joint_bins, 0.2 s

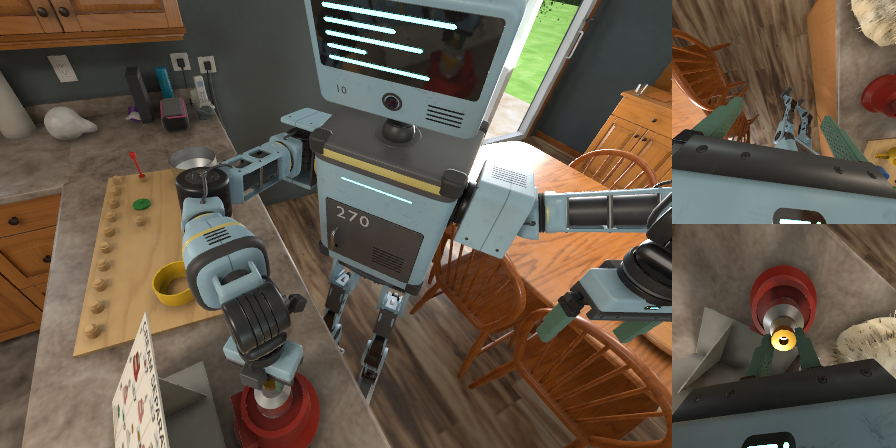R joints 106 8 -90 71 -83 93 -126, 504 -7 212, 1 1 -100, -16 99 1, 31. L joints 16 116 22 115 128 -104 63, 271 404 388, 0 0 -100, 49 -87 0, 110. Torso joints 515. Base. Camera 652 164 797, -66 -30 -69, -47 88 6

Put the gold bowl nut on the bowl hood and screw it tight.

126 128 127 129 126 126 128 48 128 128 128 128 128 128 128 255 128 128 128 128
